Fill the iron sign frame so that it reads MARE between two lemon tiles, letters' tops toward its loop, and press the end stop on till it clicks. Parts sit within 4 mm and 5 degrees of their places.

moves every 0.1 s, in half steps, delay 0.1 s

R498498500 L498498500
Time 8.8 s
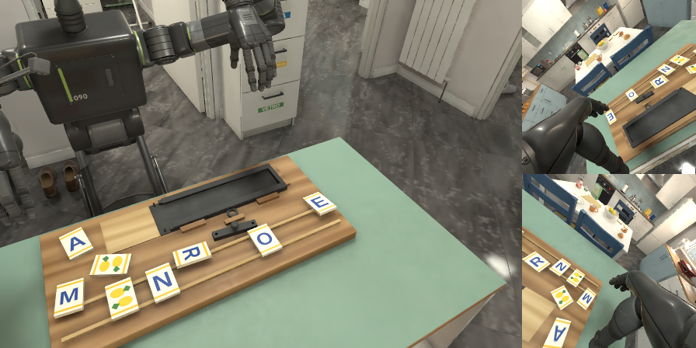C542 R403612359500600500545500411096t515488623i521606624m504606625r487607622l472604602e325604388 L494597439500600500455500589096t515512623i521394624m504394625r487393622l472396602e508592521

B501504502
B504513507
B508527514
B512540521
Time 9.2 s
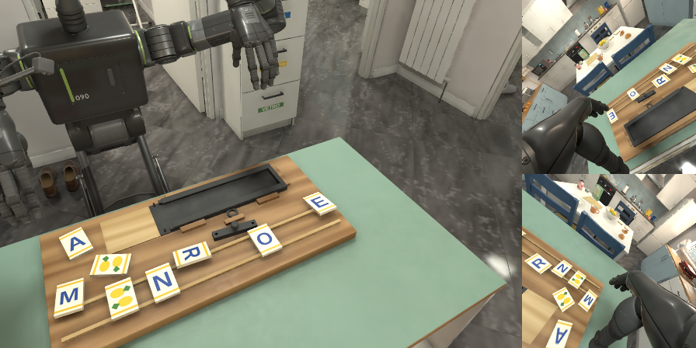C542 R410612360501600500547500412096t515488623i521606624m504606625r487607622l472604602e333604388 L499596441501600500453500588096t515512623i521394624m504394625r487393622l472396602e513592525

B515550527
B517557531
B517560532
L490494502 B517560532
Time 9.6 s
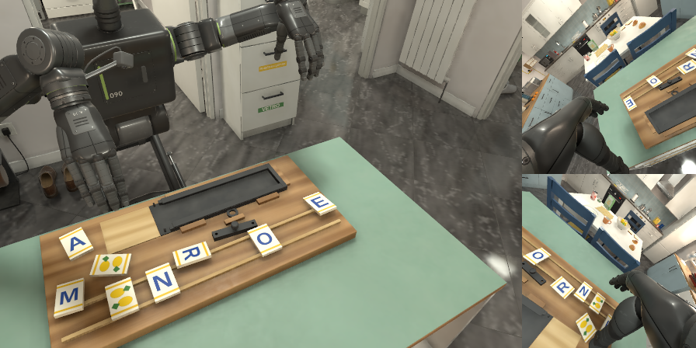C542 R447612369500600500554500416096t515488623i521606624m504606625r487607622l472604602e366604389 L530597457499600500446500584096t515512623i521394624m504394625r487393622l472396602e534592541

B516555530
B514548527
B511538521
B507526514
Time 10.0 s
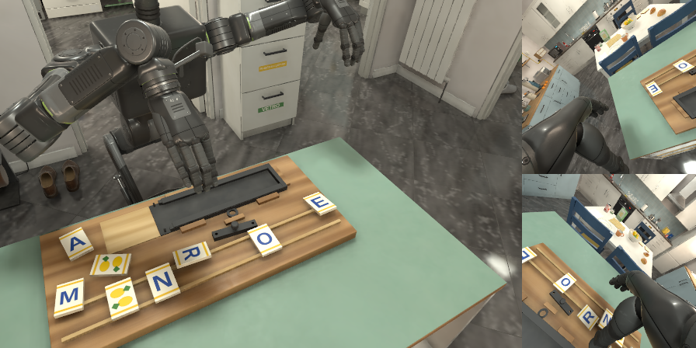C542 R479612379499600500560500420096t515488623i521606624m504606625r487607622l472604602e395604393 L554597474499600500440500580096t515512623i521394624m504394625r487393622l472396602e552592557

R489498498 B503512506
hold
hold
hold
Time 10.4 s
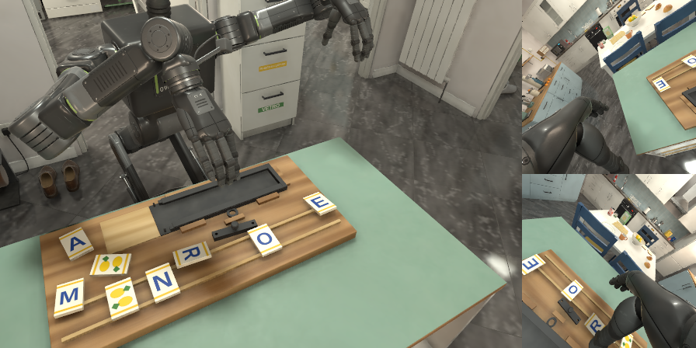C542 R481611381500600500561500421096t515488623i521606624m504606625r487607622l472604602e399604394 L555596476500600500439500579096t515512623i521394624m504394625r487393622l472396602e554592559

hold
hold
hold
hold
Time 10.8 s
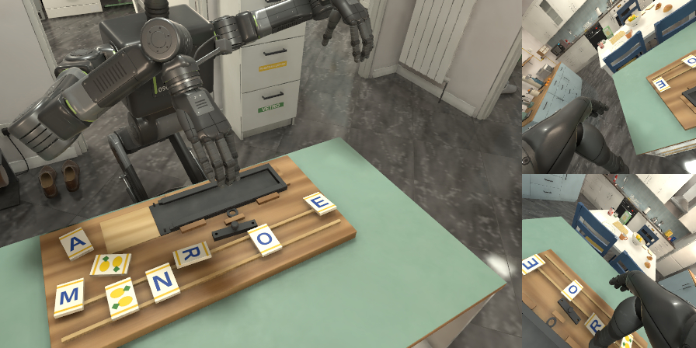C542 R482612381500600500561500421096t515488623i521606624m504606625r487607622l472604602e400604394 L557597476500600500439500579096t515512623i521394624m504394625r487393622l472396602e554592560

hold
hold
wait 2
Rr500499500
Ri501500500m501500500r500482501l500495503
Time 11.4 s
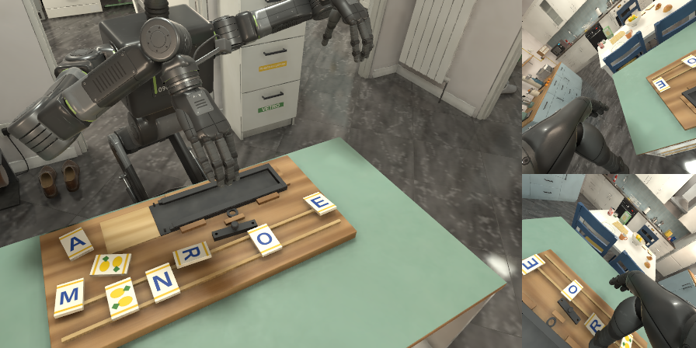C542 R482612381500600500561500421096t515488623i521606624m504606625r487607622l472604602e399604394 L556597476500600500439500579096t515512623i521394624m504394625r487393622l472396602e554592560

Ri502500500r501452490l503467506
Ri502500500m502500500r502438461l507440489
Rr502457449l507443460
Rr501483462l502471455
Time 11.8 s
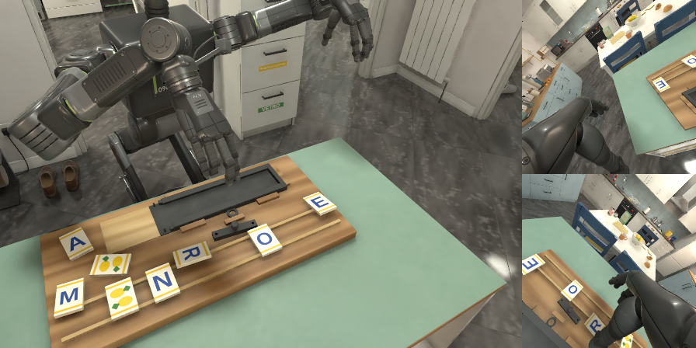C542 R482612381500600500561500421096t515488623i523605624m506606625r489547597l477555601e399604394 L556597476500600500439500579096t515512623i521394624m504394625r487393622l472396602e554592560

Rr501498481
Rl500501489
Rt500502501i501495501m500498500r500500495l501500495
R491502496t500505501i501492501m500495500l501500497 L503498505
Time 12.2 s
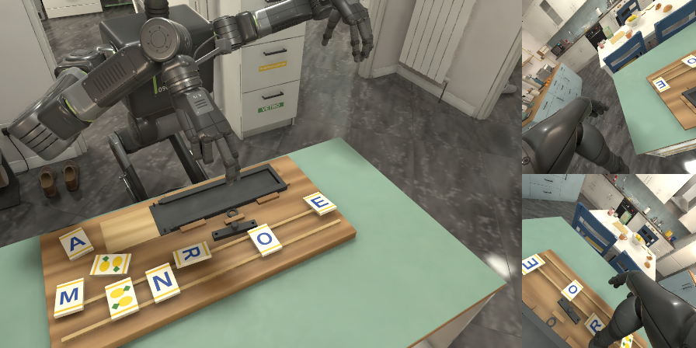C542 R482612381500600500561500421096t515488623i523605624m506606625r490540568l478539562e399604394 L556597476500600500439500579096t515512623i521394624m504394625r487393622l472396602e554592560

R485510489500502500500t500504501i500493501r500500499 L511498512
R470524476500504500500t500506501i500496500m500495500 L525498525
R458536463500506500500t500505500m500495500 L535496535
R443550450498506500500t500502500i500501500m500499500 L545496543
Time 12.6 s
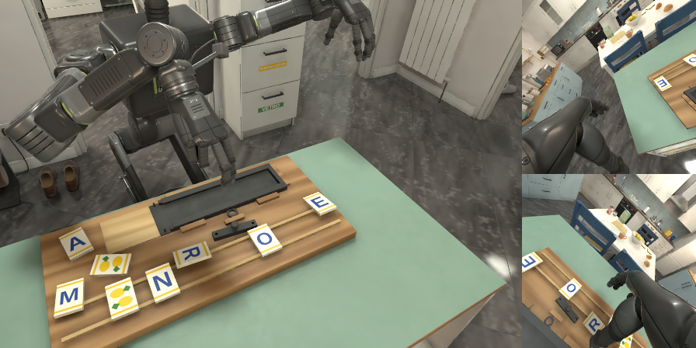C542 R478615378500600500560500420090t515494624i524597625m506600625r490540566l479539560e394607393 L560597479500600500439500579096t515512623i521394624m504394625r487393622l472396602e554594563

R435558442498508500500t500507501i500496500m500497500r500500499l500500499 L545496543
R427566435498508500500t500501500i500499500r500500499l501500500 L537498534
R426566433500508500500r500501500 L522498522
R424566432500508500500i500502500r500500501l500500501 L509498510
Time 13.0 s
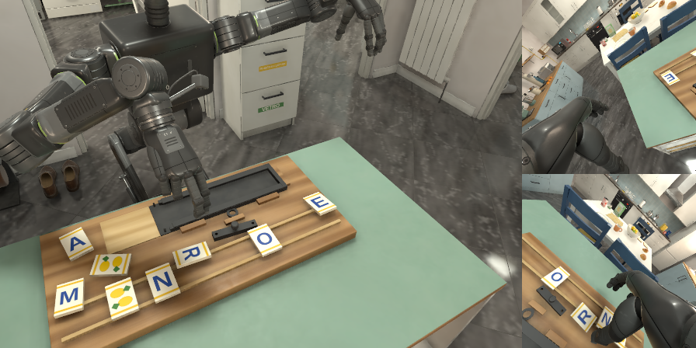C542 R466627366499600499556500417082t515499625i524595625m506597625r490540566l479539559e380615393 L568597486499600500439500579096t515512623i521394624m504394625r487393622l472396602e553597568

R424566432498510500500
R424566434498510500500
R427566435498510500500
R427566435498508500500
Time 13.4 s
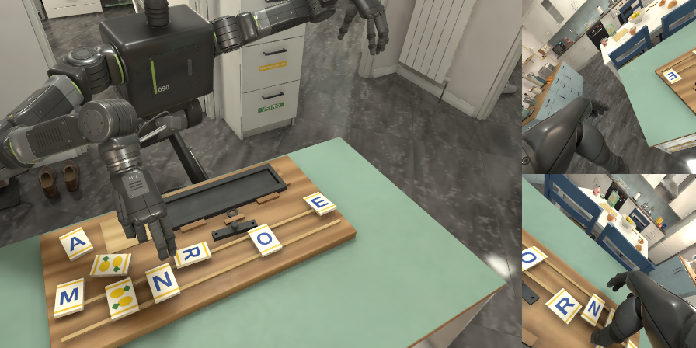C542 R452640353499600499551499414084t515497624i524596625m506597625r490540566l478539560e367620396 L569597487500600500439500579096t515512623i521394624m504394625r487393622l472396602e553597568

R432566438498508500500
R443558450498506500500
R458548463500506500500
R472536478
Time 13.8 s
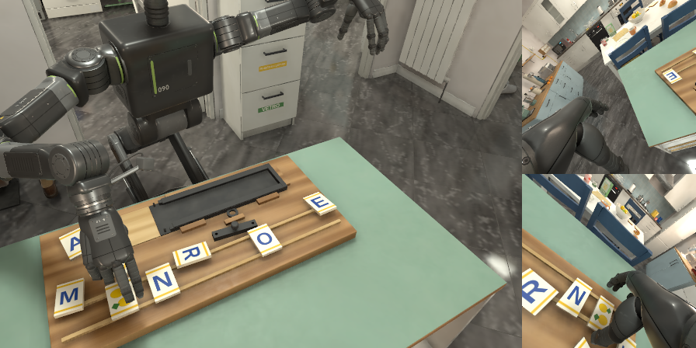C542 R440652342498600498547499411084t515497624i524596625m506597625r490540566l478539560e360624398 L569597487500600500439500579096t515512623i521394624m504394625r487393622l472396602e553597568

R485526487
R492516494498502500500
R495510497
hold
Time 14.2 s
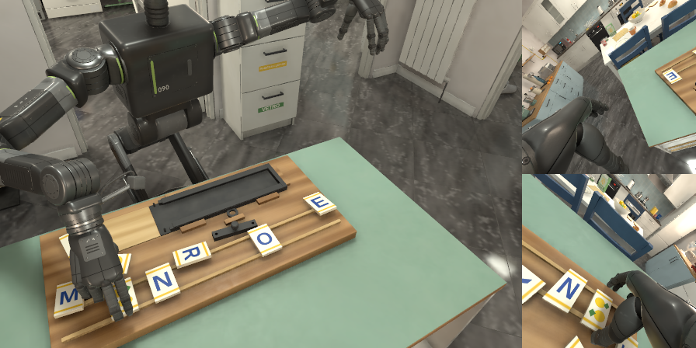C542 R437658339498600498545499411084t515497624i524596625m506597625r490540566l478539560e358625399 L569597487500600500439500579096t515512623i521394624m504394625r487393622l472396602e553597568

R498500500
R499498502
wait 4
R499494502 L499496504
hold
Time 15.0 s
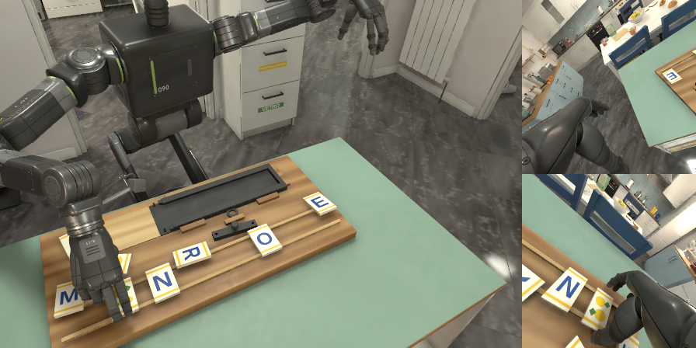C542 R437658339498600498545499411084t515497624i524596625m506597625r490540566l478539560e358625399 L569597487500600500439500579096t515512623i521394624m504394625r487393622l472396602e553597568

hold
hold
R499504502
R500512502
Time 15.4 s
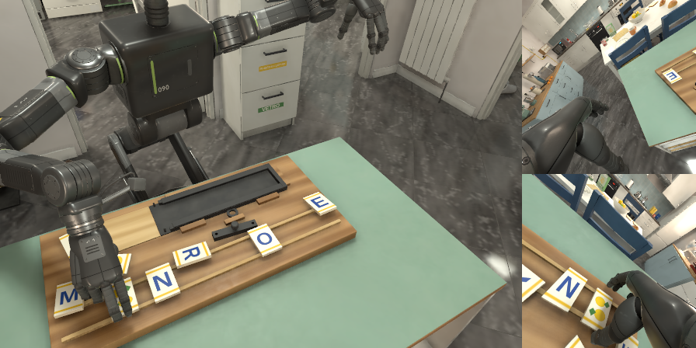C542 R437658339498600498545499411084t515497624i524596625m506597625r490540566l478539560e358625399 L569597487500600500439500579096t515512623i521394624m504394625r487393622l472396602e553597568

R500518502
R500518502
R499518502
R499514502
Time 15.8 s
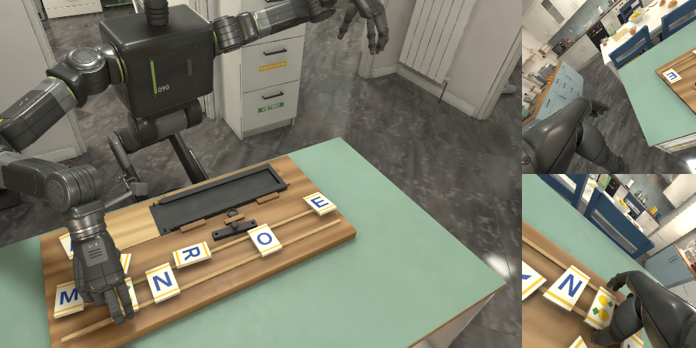C542 R437662339498600498545499411084t515497624i524596625m506597625r490540566l478539560e358626400 L569597487500600500439500579096t515512623i521394624m504394625r487393622l472396602e553597568

hold
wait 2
Rt500503500i500498500m500497500
Rt500505500i500495500m500495500
Rt500505500m500495500
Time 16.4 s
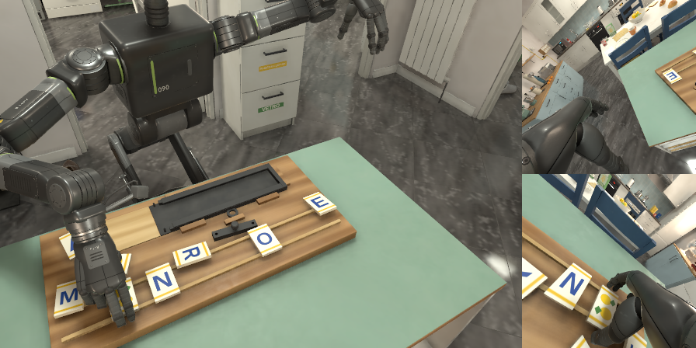C542 R437663339498600498545499411081t515499624i524595626m506595625r490540566l478539560e358626400 L569597487500600500439500579096t515512623i521394624m504394625r487393622l472396602e553597568

Rt499505500i500496500m500495500
Rt499505500i500495500m500495500
Rt499500500m500499500
Rt500502500i500499500
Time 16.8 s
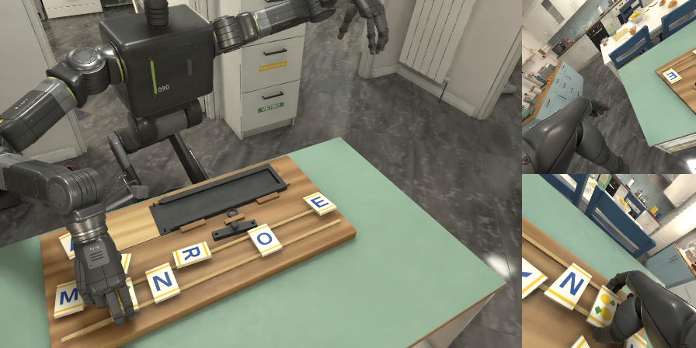C542 R437663339498600498545499411073t515503624i524590625m506590625r490540566l478539560e358626400 L569597487500600500439500579096t515512623i521394624m504394625r487393622l472396602e553597568

Rt501508501i500499501m500498500r500500498l501500498
Rt501512501i500498501m500496500r500500497l501500497
R498490500t501510500i499496500r500500497
R499480504m500495500r500500497l501500497
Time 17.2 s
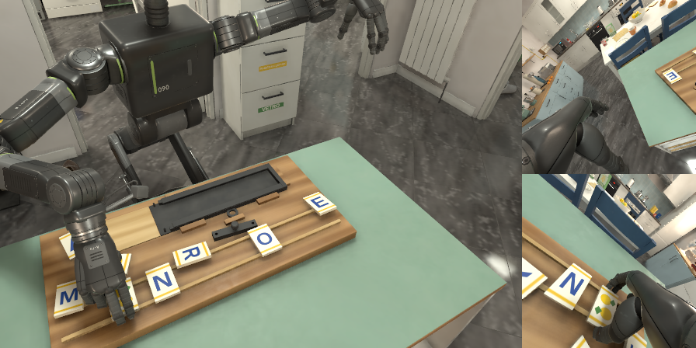C542 R437663339498600498545499411072t515505625i524591626m506591625r490540564l479539558e358626400 L569597487500600500439500579096t515512623i521394624m504394625r487393622l472396602e553597568

R498462517t500507500r500500497
R498454535t500508500r500500497l500500498
R498456566500498500500r500500497l500500498
R497470591
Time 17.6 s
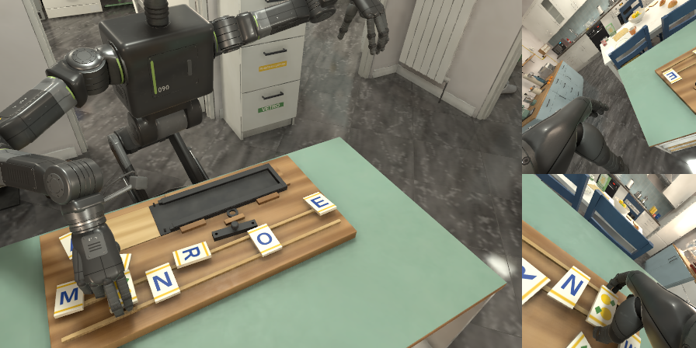C542 R437656343498600498545499411071t515504624i523590625m506590626r490540561l479539555e356624400 L569597487500600500439500579096t515512623i521394624m504394625r487393622l472396602e553597568

R498484610i500496500r500501497l500501498
R499494613
R499500615502498500500 L498498500
R497502614r500501498l500501498
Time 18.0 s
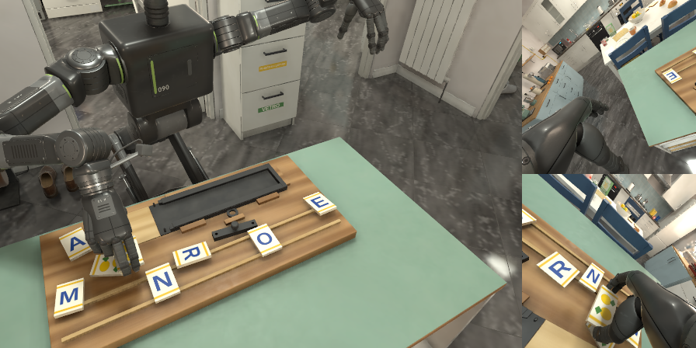C542 R437654364498600497545498411071t515504624i524590625m506590626r490541558l479540553e350623403 L569597487500600500439500579096t515512623i521394624m504394625r487393622l472396602e553597568

R496508604
R497514589
R499520566502498501500r499502499l500501499
R500522541
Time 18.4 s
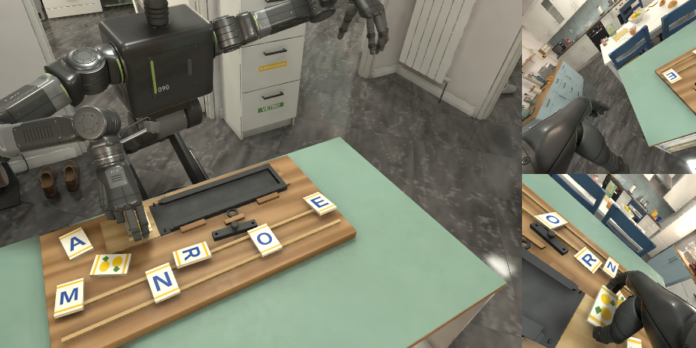C542 R436656383498600497546498411071t515504624i524590625m506590626r490541556l478541551e347623404 L569597487500600500439500579096t515512623i521394624m504394625r487393622l472396602e553597568

R499522523
R499518513
R498512507
R499508504
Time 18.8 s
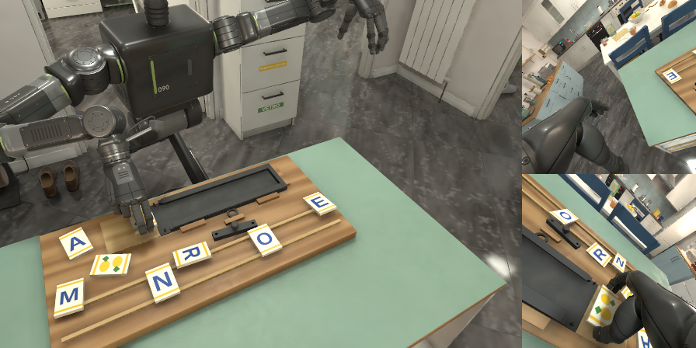C542 R436660387498600498547499412071t515504624i524590625m506590626r490543556l478542550e347624405 L569597487500600500439500579096t515512623i521394624m504394625r487393622l472396602e553597568

R499504502
hold
hold
hold
R500504500
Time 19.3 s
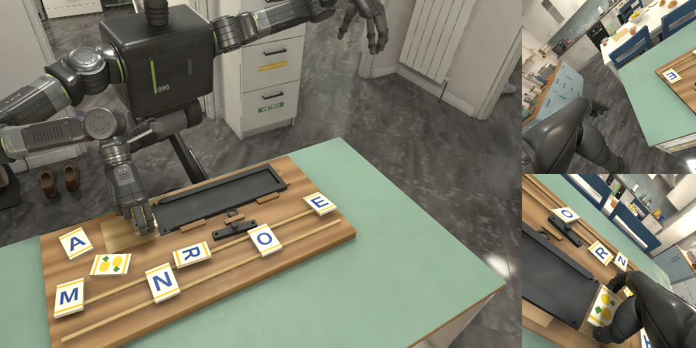C542 R436661388498600498547500412071t515504624i524590625m506590626r490543556l478542550e347624405 L569597487500600500439500579096t515512623i521394624m504394625r487393622l472396602e553597568

R500510502
R505514505498502499500
R510512508
R515508511
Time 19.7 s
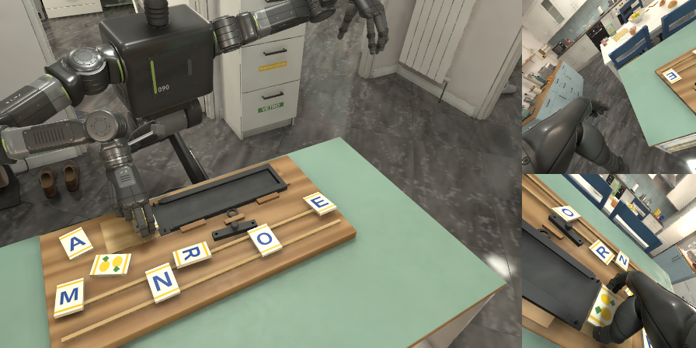C542 R437663388498600497546499411071t515504624i524590625m506590626r490543556l478542550e348626404 L569597487500600500439500579096t515512623i521394624m504394625r487393622l472396602e553597568

R514502509
hold
hold
hold
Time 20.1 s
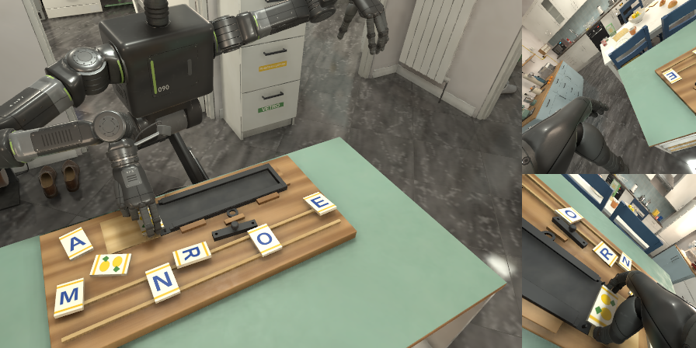C542 R439664389498600497546498411071t515504624i524590625m506590626r490543556l478542550e350627403 L569597487500600500439500579096t515512623i521394624m504394625r487393622l472396602e553597568

hold
hold
R498500500
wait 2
Rt500504500i500498500m500498499
R500500502t500499500i500499500m500499500
Ri500501500m500501500
Rt500498500i500502500m500502500
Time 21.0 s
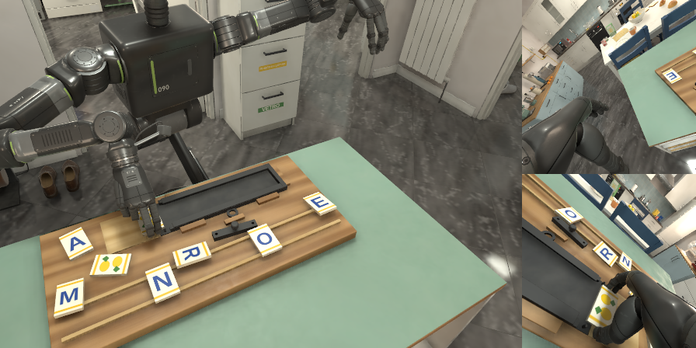C542 R439664389498600498546499411073t515503624i524590625m506591625r490543556l478542550e350627403 L569597487500600500439500579096t515512623i521394624m504394625r487393622l472396602e553597568

Rt500498500i500503500m500503500
Rt500497500i500503500m500503500
Rt501494500i500504500m500504500r500499504l500498503
Rl500499503
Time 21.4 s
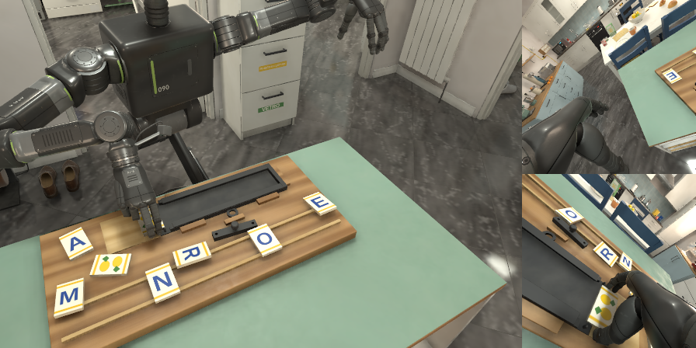C542 R439664389498600497546499411079t514500624i524594625m506594625r490543556l478542551e350627403 L569597487500600500439500579096t515512623i521394624m504394625r487393622l472396602e553597568

Rt500498500r500498507l501498506
Rl501499503
Rr500501503
Rr500500502l500500502
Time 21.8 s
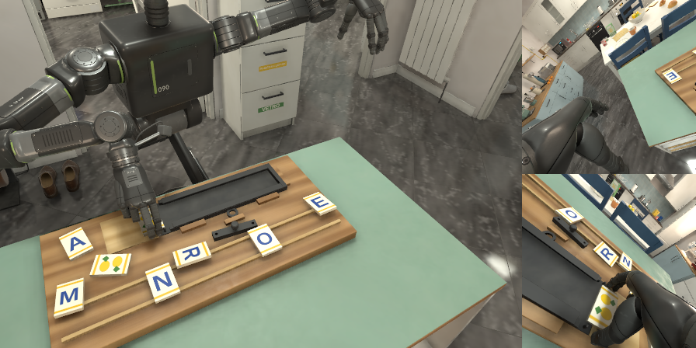C542 R439664389498600497546498411084t515497624i524596625m506596625r490541563l478540556e350627403 L569597487500600500439500579096t515512623i521394624m504394625r487393622l472396602e553597568

R500494500r500500502
R500484500r500499503
R494468493500508500500l500500502
R485452479501522498500
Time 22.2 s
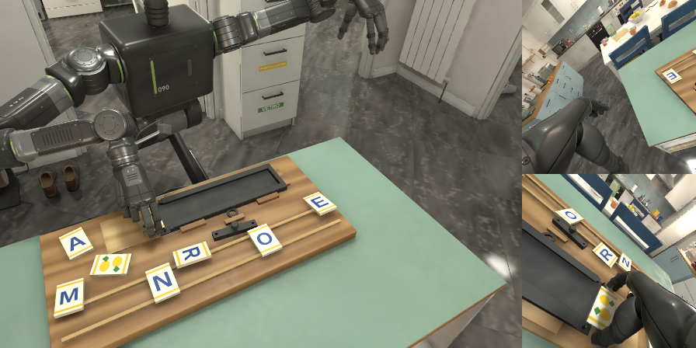C542 R439661389498600497545498411084t515497624i524596625m506596625r490541566l478540558e351626403 L569597487500600500439500579096t515512623i521394624m504394625r487393622l472396602e553597568

R473450455503544495500l501500501
R458464430502570493500
R448482412502588493500
R442492403500596492500
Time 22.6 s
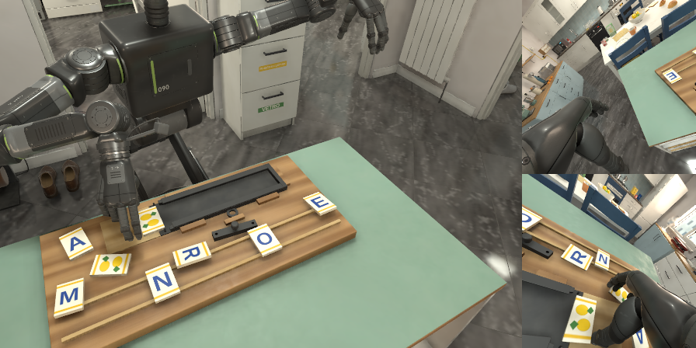C542 R432654377502600499505499400084t515497624i524596625m506596625r490541566l479540559e353624402 L569597487500600500439500579096t515512623i521394624m504394625r487393622l472396602e553597568

R442498403498596492500e524496488
R442500403496598493500e525480486
R442500405496598493500e529466485
R443498407494598493500e533454484
